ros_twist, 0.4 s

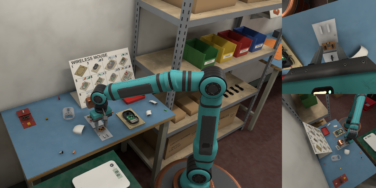R 614 195 832, 0 0 -100, 43 90 0, 41. Camera -23 1036 1829, 36 -73 -58, -87 -49 8

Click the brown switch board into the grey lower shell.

twist: {linear: {x: -0.001, y: 0.001, z: -0.003}, angular: {x: 0.00, y: 0.00, z: 0.00}}
gripper: {position: 0.041}
